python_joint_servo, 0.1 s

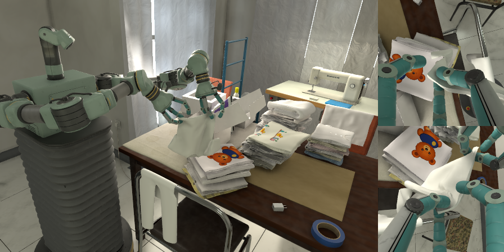R joints 101 -4 -81 90 90 -76 144, 504 253 1114, 43 58 -69, 88 -43 19, 23, tips 0 7 138, 30 17 147, -16 6 145. L joints 92 51 -60 88 -143 122 -83, 598 344 1113, 41 -9 -91, 22 -96 19, 17, tips 0 1 142, 29 -17 147, -11 -10 146. Torso joints 338. Camera 1110 -545 1554, -52 74 -43, 81 59 3
right.servo_j([1.761, -0.069, -1.410, 1.575, 1.563, -1.330, 2.505])
right.gripper.move(0.023)
right.move_thumb(0.000, 0.007, 0.138)
right.move_index(0.030, 0.017, 0.147)
right.move_middle(-0.016, 0.006, 0.145)
left.servo_j([1.606, 0.888, -1.049, 1.540, -2.488, 2.137, -1.453])
left.gripper.move(0.017)
left.move_thumb(0.000, 0.001, 0.142)
left.move_index(0.029, -0.017, 0.147)
left.move_middle(-0.011, -0.010, 0.146)
torso.move(0.338)

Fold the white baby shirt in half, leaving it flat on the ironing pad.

right.servo_j([1.719, -0.092, -1.393, 1.628, 1.506, -1.274, 2.390])
right.gripper.move(0.008)
right.move_index(0.029, 0.017, 0.147)
right.move_middle(-0.009, 0.002, 0.142)
left.servo_j([1.595, 1.024, -1.041, 1.683, -2.485, 2.217, -1.329])
left.gripper.move(0.003)
left.move_thumb(0.000, -0.003, 0.140)
left.move_middle(-0.004, -0.002, 0.141)
